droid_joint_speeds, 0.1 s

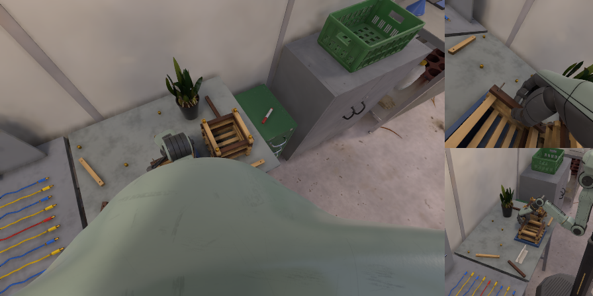R joints -12 -8 127 7 -85 -8, 462 129 123, -5 0 -100, 92 38 -5, 12, tips 21 43 148, 28 76 148, 4 74 147, -14 49 80. Torso joints 779. Base. Camera 91 -12 878, 43 -8 -90, -19 -98 0

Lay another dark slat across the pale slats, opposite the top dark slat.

[0.00, 0.00, 0.00, 0.00, 0.00, 0.00, 0.89, -0.010, -0.012, 0.001, 0.000, 0.020, 0.000, -0.001, 0.020, 0.001, 0.000, 0.000, 0.000, 0.000, 0.000, 0.000, 0.00]
